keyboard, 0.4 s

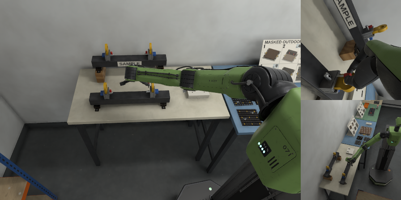R 0 832 823, 50 87 4, -5 -2 100, 0, tips 15 35 124, 16 56 126, 7 44 63, -10 42 56. Base. Camera 1006, 1 77 64, 100 -2 0

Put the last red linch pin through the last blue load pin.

> d1 f18 w1 j1
